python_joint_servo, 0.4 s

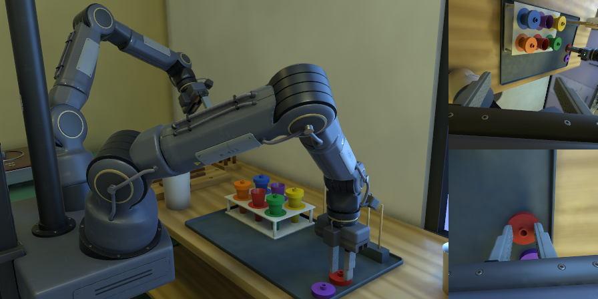R joints 44 53 32 92 -63 50 23, 479 -354 827, 0 0 -100, 0 -100 0, 30. L joints 17 33 2 80 19 73 -22, 519 230 1059, 1 -65 -76, 0 -76 65, 91. Torso joints 573. Base. Camera -244 -947 1380, 55 78 -28, 81 -58 -4
right.servo_j([0.763, 0.927, 0.564, 1.614, -1.103, 0.878, 0.395])
right.gripper.move(0.030)
left.servo_j([0.294, 0.580, 0.037, 1.397, 0.337, 1.268, -0.379])
left.gripper.move(0.091)
torso.move(0.573)
base.move(0.000, 0.000, 0.000)

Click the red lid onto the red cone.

right.servo_j([0.764, 0.928, 0.564, 1.612, -1.102, 0.878, 0.393])
right.gripper.move(0.000)
